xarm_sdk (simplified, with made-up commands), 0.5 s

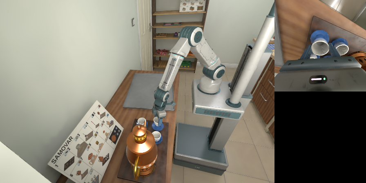R 399 354 94, 9 5 -100, -50 87 0, 58. Camera 304 965 827, 27 -75 -61, -96 -28 -8
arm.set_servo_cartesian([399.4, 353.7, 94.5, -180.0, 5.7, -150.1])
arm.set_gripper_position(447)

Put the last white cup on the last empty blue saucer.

arm.set_servo_cartesian([399.3, 353.3, 79.9, -180.0, 5.7, -150.1])
arm.set_gripper_position(370)
